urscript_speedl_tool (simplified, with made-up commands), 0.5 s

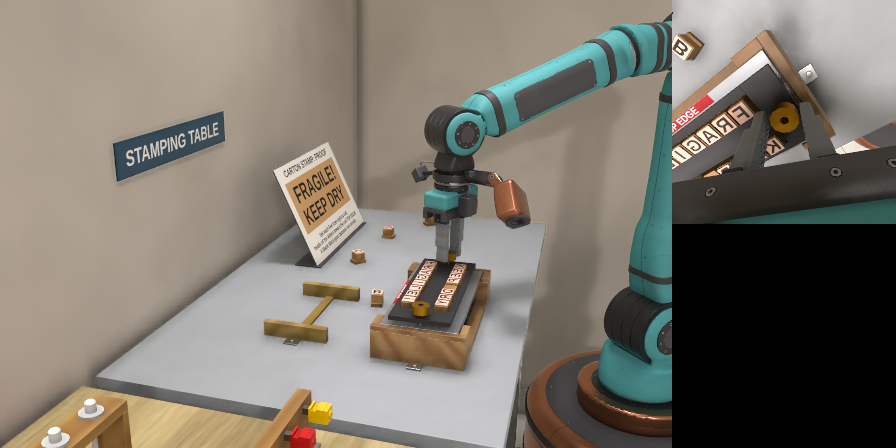R 203 434 1239, -1 100 0, 65 1 76, 34. Camera 527, 0 29 96, 100 1 0

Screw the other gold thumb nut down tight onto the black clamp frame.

speedl(in_tool([0.000, 0.001, 0.000, 0.00, 0.01, -1.21]), a=5)
rq_move(212)
